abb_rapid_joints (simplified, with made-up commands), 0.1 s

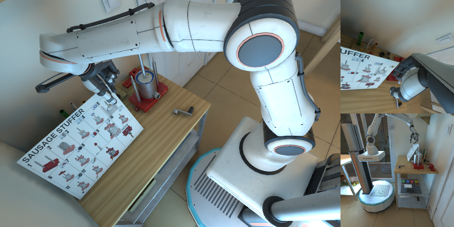R joints -28 25 83 -53 83 37, 625 209 1060, -30 -11 -95, 86 -46 -22, 40, tips 21 36 177, 34 97 178, 9 97 178, -14 57 94, -30 55 85. Torso joints 535. Base. Camera 157 374 1614, 36 -37 -86, -77 -63 -5
MoveAbsJ [-28.3,24.7,83.0,-52.7,83.0,36.6], v10, fine, tool0;
g_MoveTo 39.9;
Set_thumb [20.9,36.2,176.5];
Set_index [33.8,97.2,178.3];
Set_middle [8.8,97.5,178.0];
Set_ring [-14.0,56.8,94.1];
Set_little [-29.9,55.3,84.6];
Set_torso [535.4];
Set_base [0.0,0.0,0.0];

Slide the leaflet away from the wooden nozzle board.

MoveAbsJ [-29.2,28.7,76.3,-46.4,78.0,30.2], v400, fine, tool0;
g_MoveTo 40.0;
Set_thumb [21.1,35.8,176.9];
Set_index [33.8,97.5,178.3];
Set_middle [8.7,97.6,177.9];
Set_ring [-14.1,57.3,93.8];
Set_little [-29.5,55.2,84.4];
Set_base [-0.2,0.0,0.0];
